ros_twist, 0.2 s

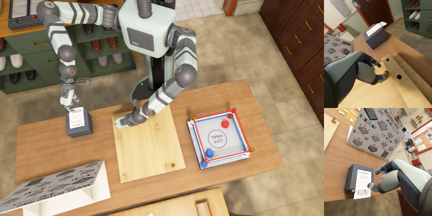R 563 -168 193, 0 1 -100, 100 0 0, 19, tips 13 17 105, 13 61 105, 5 36 62, -8 34 55. L 513 42 59, -23 -18 -96, -62 78 0, 14, tips 13 -20 105, 13 -58 105, 5 -37 62, -9 -34 56. Base. Camera 790 398 1137, -37 -16 -92, -38 93 -1

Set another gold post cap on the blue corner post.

right_twist: {linear: {x: 0.000, y: 0.000, z: 0.000}, angular: {x: 0.00, y: 0.00, z: 0.00}}
right_gripper: {position: 0.019}
right_thumb: {thumb_x: 0.000, thumb_y: 0.000, thumb_z: 0.000}
right_index: {index_x: 0.000, index_y: 0.000, index_z: 0.000}
right_middle: {middle_x: 0.000, middle_y: 0.000, middle_z: 0.000}
right_ring: {ring_x: 0.000, ring_y: 0.000, ring_z: 0.000}
left_twist: {linear: {x: 0.003, y: -0.011, z: -0.053}, angular: {x: 0.00, y: 0.00, z: 0.00}}
left_gripper: {position: 0.014}
left_thumb: {thumb_x: 0.000, thumb_y: 0.000, thumb_z: 0.000}
left_index: {index_x: 0.000, index_y: 0.000, index_z: 0.000}
left_middle: {middle_x: 0.000, middle_y: 0.000, middle_z: 0.000}
left_ring: {ring_x: 0.000, ring_y: 0.000, ring_z: 0.000}
cmd_vel: {linear: {x: 0.000, y: 0.000}, angular: {z: 0.00}}
